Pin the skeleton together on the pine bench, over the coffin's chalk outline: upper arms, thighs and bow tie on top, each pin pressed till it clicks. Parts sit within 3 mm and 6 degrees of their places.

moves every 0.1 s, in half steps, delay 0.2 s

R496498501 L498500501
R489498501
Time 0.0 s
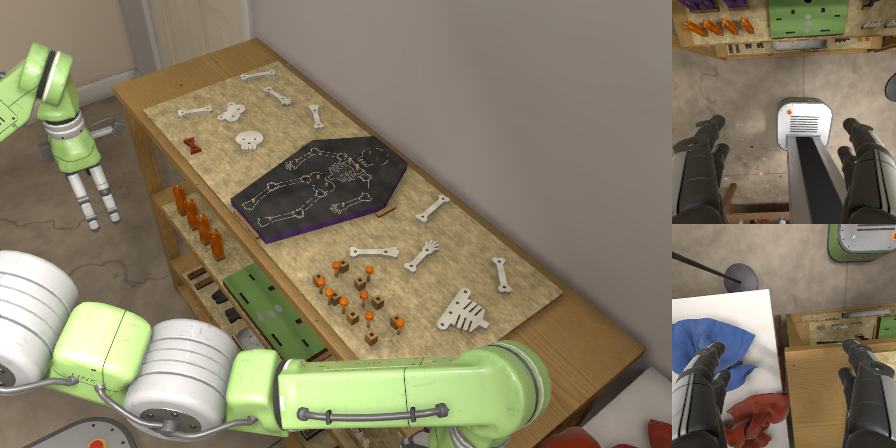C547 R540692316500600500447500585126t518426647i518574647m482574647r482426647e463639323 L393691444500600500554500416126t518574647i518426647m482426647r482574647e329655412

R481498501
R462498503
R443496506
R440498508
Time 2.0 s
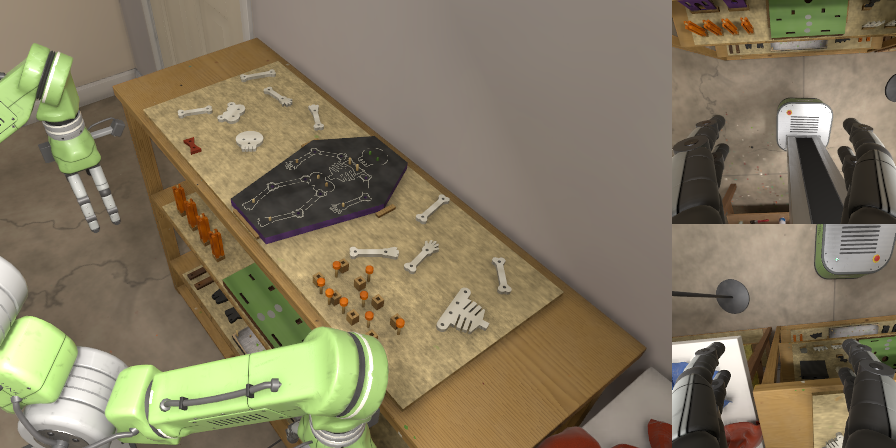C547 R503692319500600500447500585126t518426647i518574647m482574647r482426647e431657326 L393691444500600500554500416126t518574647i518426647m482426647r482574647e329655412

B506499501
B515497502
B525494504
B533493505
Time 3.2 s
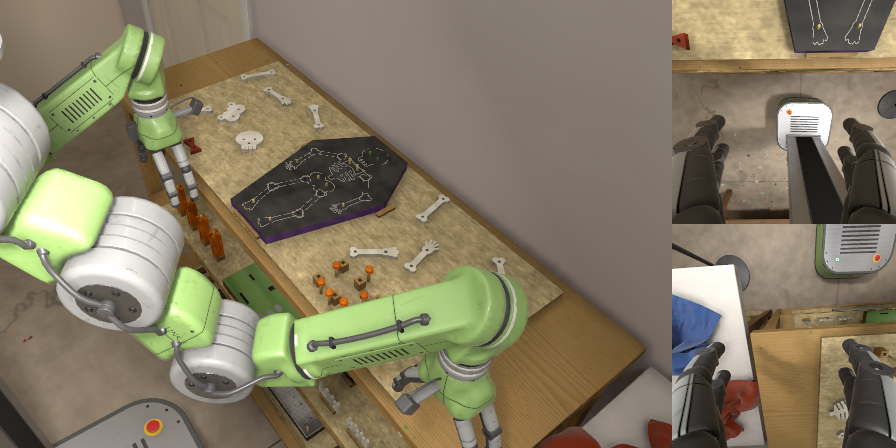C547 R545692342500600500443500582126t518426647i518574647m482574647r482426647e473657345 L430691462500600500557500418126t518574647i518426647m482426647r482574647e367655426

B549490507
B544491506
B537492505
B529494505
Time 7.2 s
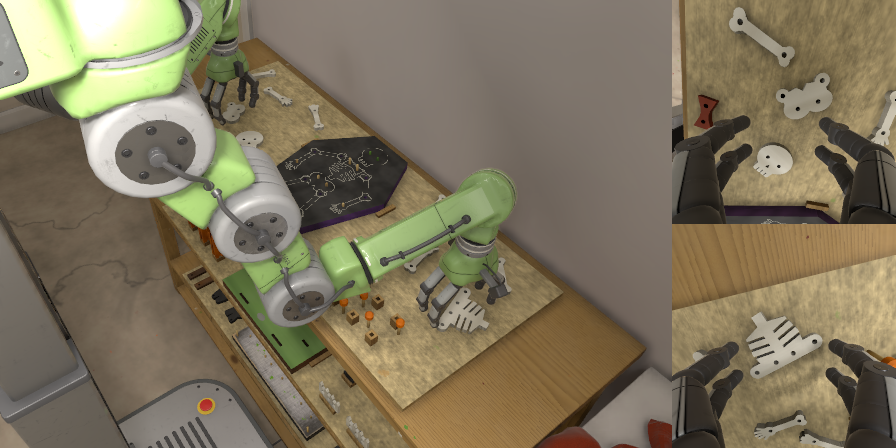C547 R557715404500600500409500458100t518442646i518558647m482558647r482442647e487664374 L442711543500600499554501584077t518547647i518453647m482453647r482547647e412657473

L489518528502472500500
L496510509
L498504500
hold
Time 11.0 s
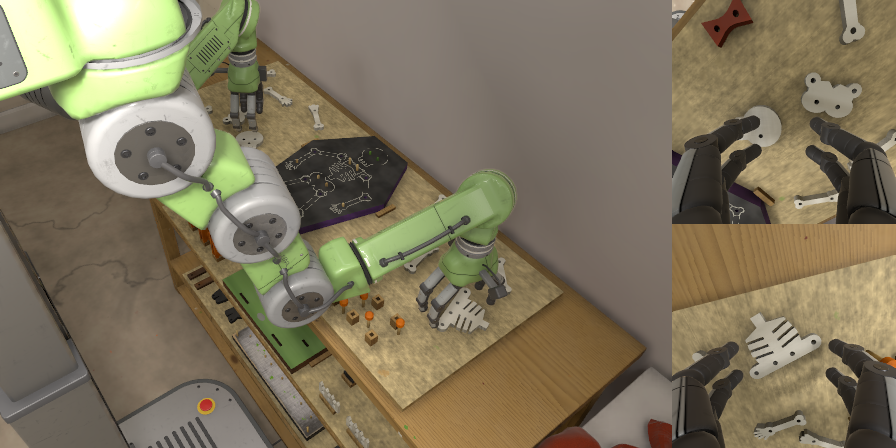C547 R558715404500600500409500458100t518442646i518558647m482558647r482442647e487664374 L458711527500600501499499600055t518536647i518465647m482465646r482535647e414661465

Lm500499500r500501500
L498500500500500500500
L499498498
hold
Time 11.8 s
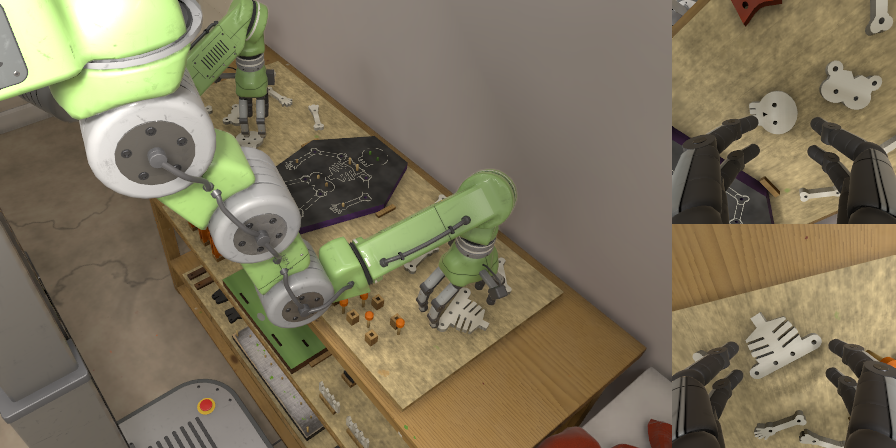C547 R557715404500600500409500458100t518442646i518558647m482558647r482442647e487664374 L459711527500600501499499600058t518537647i518463647m482463646r482537647e415661465

L495482503500494500500
L489478512500478500500
L484480523500458498500r500499500
L474494539500432498500t500496499i500506499m500506499r500494499
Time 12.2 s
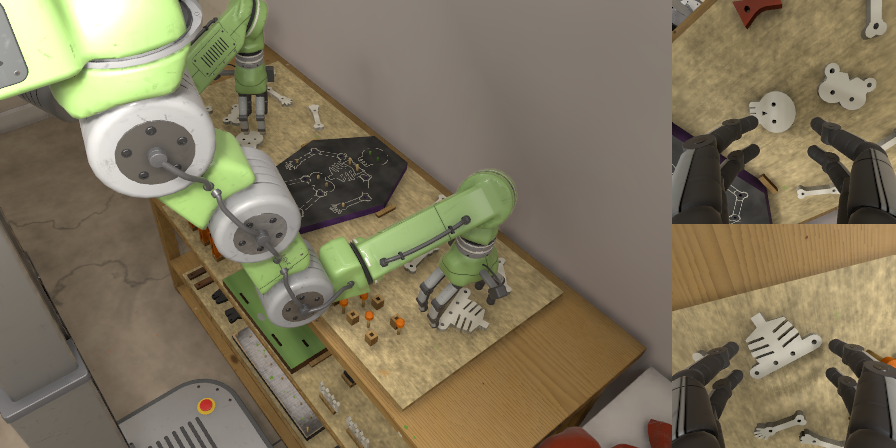C547 R557715404500600500409500458100t518442646i518558647m482558647r482442647e487664374 L458708528500600501492499600058t518537647i518463646m482463646r482537647e415660465

L467508549500412500500t500498500i500502500m500502500r500498500
L461518554498404500500t500496500i500505500m500505500r500495500
L461520556500402500500t500500501i500499501m500499501r500502501
L464520553500406498500t500501500r500502500
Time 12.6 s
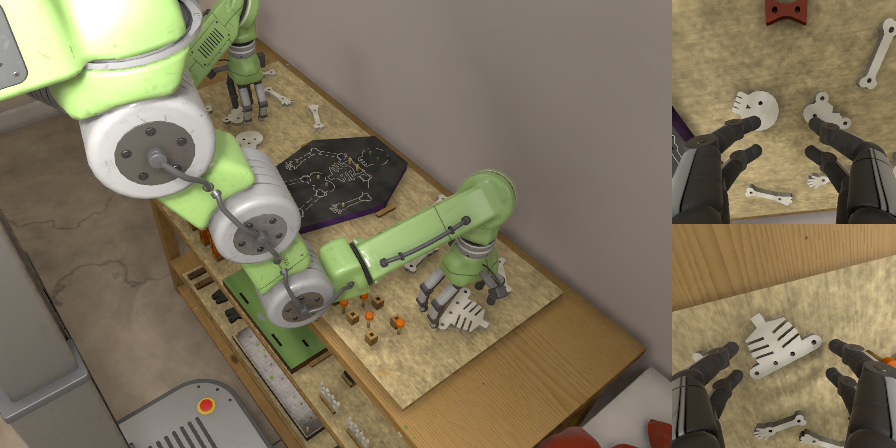C547 R557715404500600500409500458100t518442646i518558647m482558647r482442647e487664374 L452709537500600500440500580051t518534646i518467646m482467646r482533646e415660471

L470518544500418498500
L478518530500442500500
L486516515502466500500
L493512504502486500500
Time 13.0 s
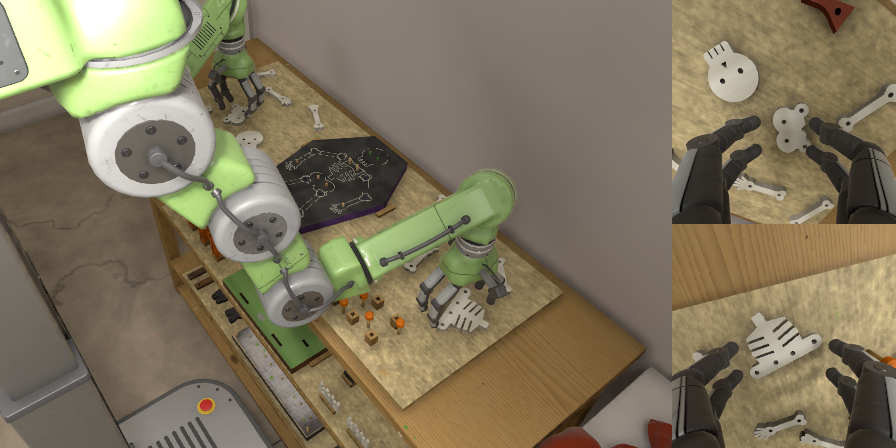C547 R557715404500600500409500458100t518442646i518558647m482558647r482442647e487664374 L446713547500600499406500534053t518535646i518466647m482466647r482535646e414659477

L498506501
hold
hold
hold
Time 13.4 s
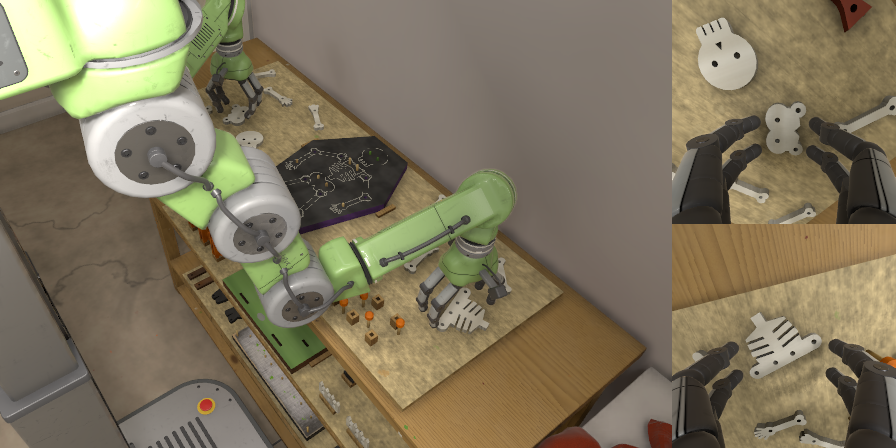C547 R557715404500600500409500458100t518442646i518558647m482558647r482442647e487664374 L445715548500600500404500528053t518535646i518466647m482466647r482535646e414659478

L499498498
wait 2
L499504498
L499510498
L499516498
L500518498t500497500i500503500m500503500r500497500
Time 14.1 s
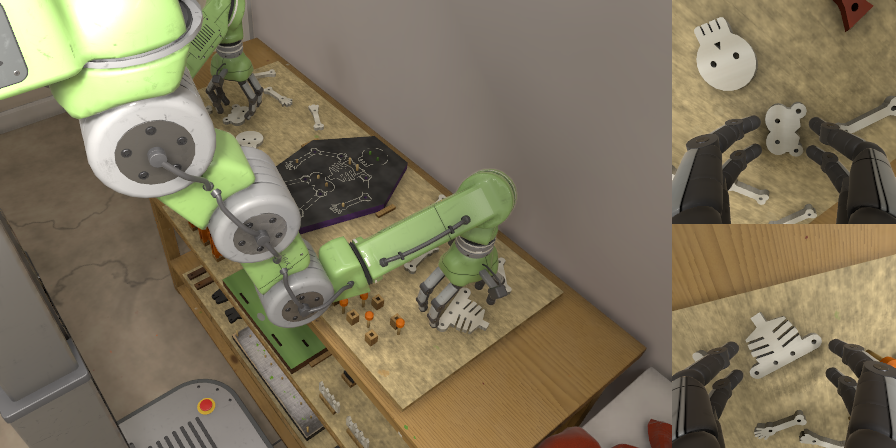C547 R557715404500600500409500458100t518442646i518558647m482558647r482442647e487664374 L445717548500600500404500528053t518535646i518466647m482466647r482535646e414659477

L499516498t500492500i500506500m500506500r500492500
L499510496t500495500r500490500
Lt500495500i500506500m500506500r500495500
L497506497t500500501m500501500r500501500
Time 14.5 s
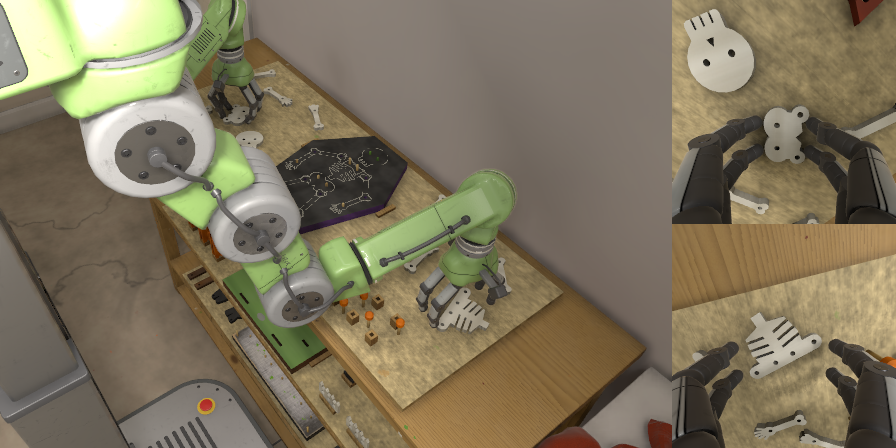C547 R557715404500600500409500458100t518442646i518558647m482558647r482442647e487664374 L445719548500600500404500528045t518529647i518468647m482469647r482530647e414660477

Lt500497499i500505499m500505499r500496499
L496504499t500496499i500505499m500506499r500494499
L497496497
L500486494500498500500m500506499
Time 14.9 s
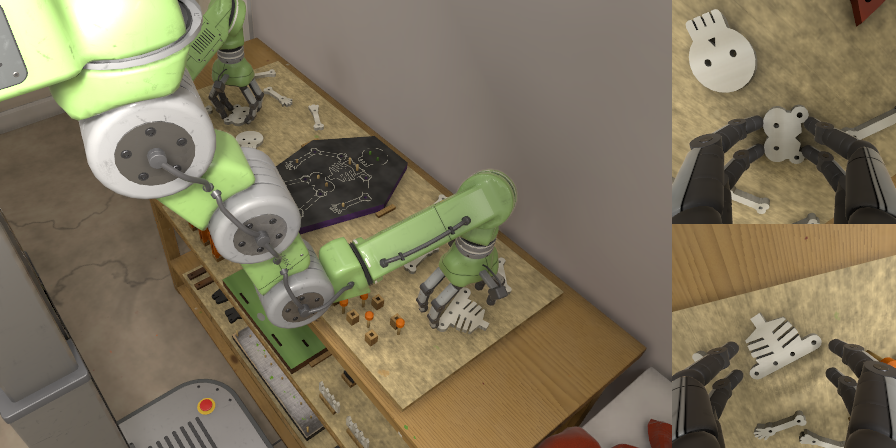C547 R557715404500600500409500458100t518442646i518558647m482558647r482442647e487664374 L446719548501600500404500528043t518529647i518469647m482470647r482529646e414660477

L511474480500492500500
L526466461500486500500
L547466438500476500500
L562474417500466500500
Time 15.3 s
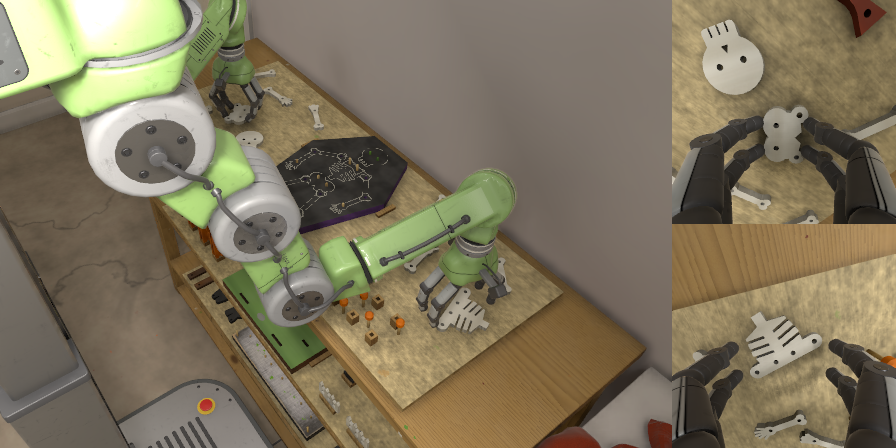C547 R557715404500600500409500458100t518442646i518558647m482558647r482442647e487664374 L449714543500600500402500521041t518528646i518470647m482471647r482528646e414660475

L572480405500462502500t500497499i500505499m500505499r500496499
L576484402500460500500t500497499i500504499r500496499
L561488421498468500500t500501501i500500501m500499501r500501501
L531496458498484500500t500498500i500503500m500503500r500497500
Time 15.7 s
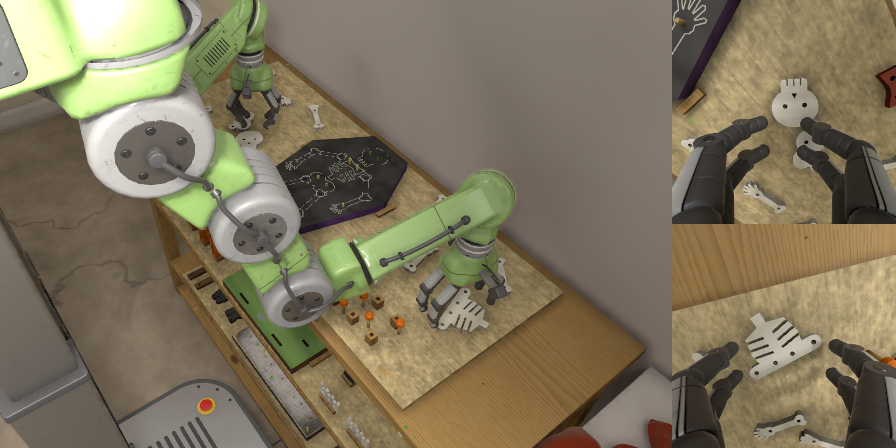C547 R557715404500600500409500458100t518442646i518558647m482558647r482442647e487664374 L462710526500600501400500497032t518524645i518476646m482477646r482522645e416663465

L507498489t500501501i500499501m500498501r500503501
hold
L498498500500500500500r500503501
L498494500m500499500
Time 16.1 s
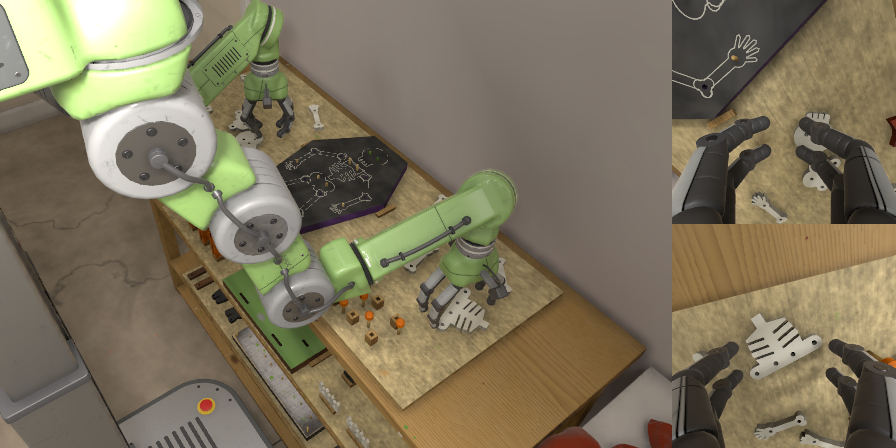C547 R557715404500600500409500458100t518442646i518558647m482558647r482442647e487664374 L466710521500600500400500490033t518525647i518475647m482476647r482524646e417663463

L498488501t500501500i500499500m500499500r500501500
L487484511500504500500t500507500i500493500m500493500r500507500
L473486526500510500500t500510500i500490500m500490500r500510500
L455500546500518500500
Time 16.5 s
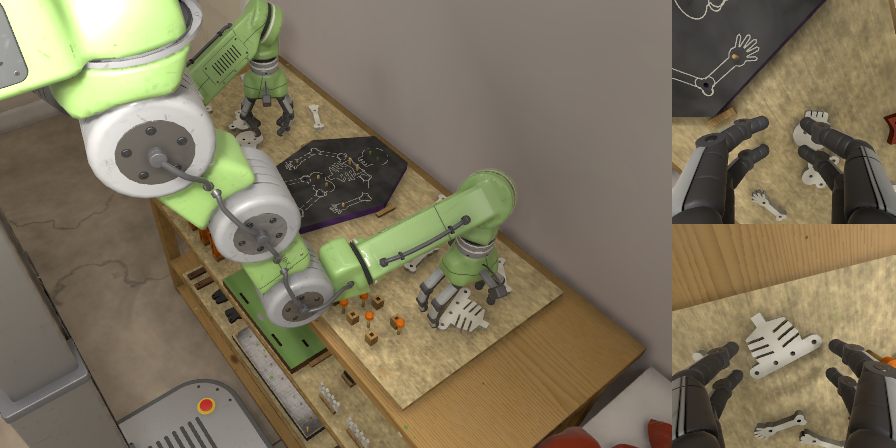C547 R558715404500600500409500458100t518442646i518558647m482558647r482442647e487664374 L465708522499600501400500492042t518529647i518472647m482472647r482528647e417663464

L441514563498524500500
L438524567498524500500
L445528560500520500500
L460526544502514500500
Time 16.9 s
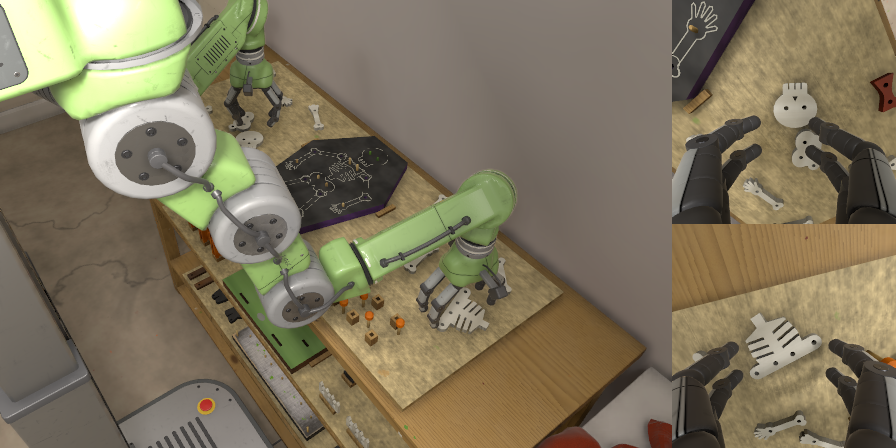C547 R557715404500600500409500458100t518442646i518558647m482558647r482442647e487664374 L454711535500600499400500508053t518535647i518465647m482465647r482535647e415662469

L476520523502510500500
L490510508
L496506499
L499502498
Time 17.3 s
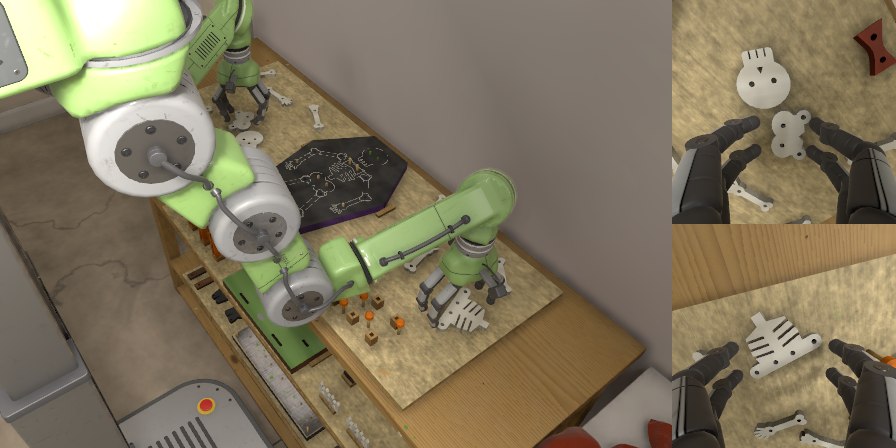C547 R557715404500600500409500458100t518442646i518558647m482558647r482442647e487664374 L450715540500600500401500514054t518535647i518465647m482465647r482535647e414661472

hold
hold
hold
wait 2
L497494503500502498500
